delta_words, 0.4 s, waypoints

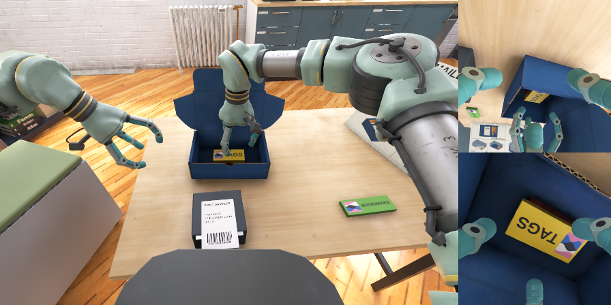R 20 417 468, 0 100 0, -100 0 0, 78, tips 0 -48 147, 41 23 147, -40 23 146. L -215 364 383, 51 85 15, -70 31 64, 68, tips 0 42 147, 37 -21 147, -36 -21 146. Base. Head 0 44. Camera 1283, 0 70 71, 100 0 0

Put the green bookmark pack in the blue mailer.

R right 62 up 32 near 31 cw 5 open 7t500497500i503502501m497502501 L right 0 tipaway 0 close 1t500500500i500500499m500500500 B500500500 E499500
